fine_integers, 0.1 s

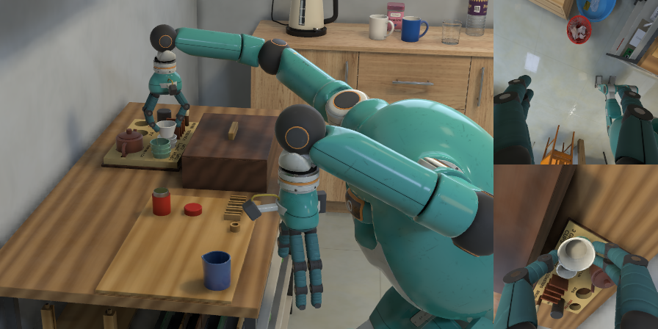R 506 -553 127, 1 1 -100, 98 21 1, 45, tips 0 -31 145, 12 31 147, -12 31 147. L 424 454 243, 0 0 -100, 0 -100 0, 126, tips 0 75 145, 12 -74 147, -12 -74 147. Base. Camera 720 1471 876, -19 -90 -39, -98 21 0
50578,-55319,12713,-19750,-24418,-165,4524,0,-3134,14489,1152,3118,14654,-1151,3082,14657,42380,45445,24339,31399,-11,-1,12610,0,7514,14545,1151,-7405,14655,-1152,-7406,14655,0,0,0

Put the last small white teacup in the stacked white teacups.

49943,-60917,12490,-19757,-24467,-88,3061,0,-2188,14278,1152,2343,14534,-1152,2292,14529,42386,45440,24342,31406,-10,-8,12610,0,7515,14544,1151,-7405,14655,-1152,-7406,14655,0,-1,0
